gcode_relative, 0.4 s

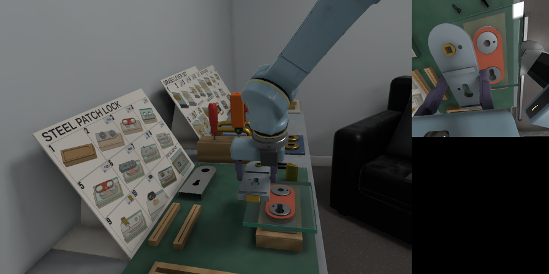R 536 -55 105, 10 -18 -98, -87 -49 0, 60. Base. Camera 231 416 403, 68 -65 -34, -71 -70 -8

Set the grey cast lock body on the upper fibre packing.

G91 G1 X-7.8 Y5.8 Z-6.4 A0.0 B0.0 C0.0 S49.9
